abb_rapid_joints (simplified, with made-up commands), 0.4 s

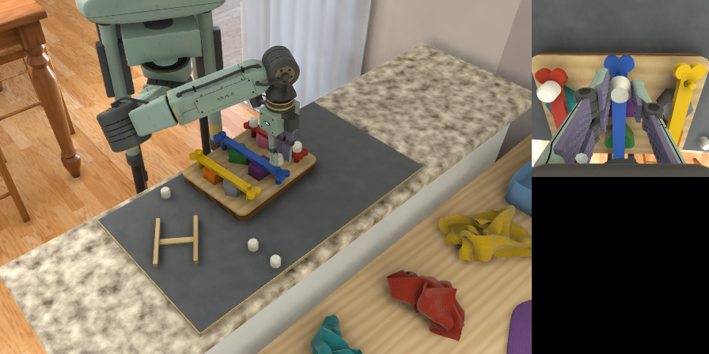R joints 28 109 -65 108 117 -106 57, 578 211 135, -1 0 -100, 52 -86 -1, 22. Torso joints 577. Base. Camera 1500 -88 954, -71 20 -68, 28 96 0
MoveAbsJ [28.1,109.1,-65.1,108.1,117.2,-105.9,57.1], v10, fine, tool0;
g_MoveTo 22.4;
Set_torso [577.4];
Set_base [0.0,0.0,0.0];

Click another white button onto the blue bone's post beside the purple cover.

MoveAbsJ [28.0,108.9,-65.3,108.4,117.0,-105.7,57.3], v10, fine, tool0;
g_MoveTo 0.0;
Set_base [-0.2,0.1,0.0];
